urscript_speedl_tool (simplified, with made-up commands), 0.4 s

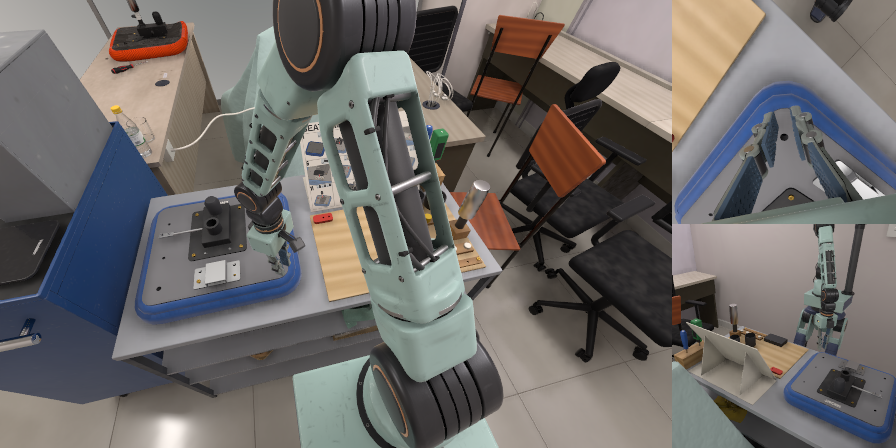R -144 658 386, 1 100 1, -37 1 -93, 20. Base. Camera 773, 0 78 62, 100 0 0

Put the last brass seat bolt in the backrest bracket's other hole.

speedl(in_tool([0.206, -0.120, 0.017, -0.02, 0.02, 0.63]), a=5)
rq_move(219)
set_base([0.000, 0.000, 0.000])
